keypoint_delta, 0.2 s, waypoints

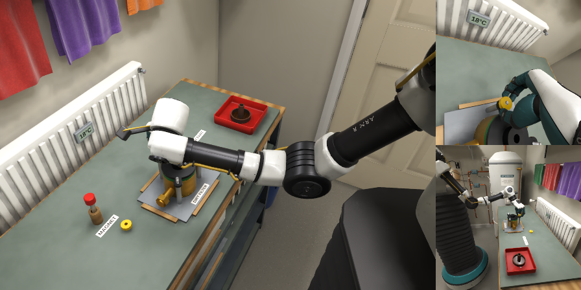R -151 631 652, 0 100 0, -40 0 92, 19, tips 14 31 124, 24 65 125, 6 64 124, -10 43 56, -22 42 51. Base. Camera 756, 1 67 74, 100 -2 0

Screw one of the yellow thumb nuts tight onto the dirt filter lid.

R500500501493500512508500486t504519494i498491497m500493497r500500500l500500500 B500500500
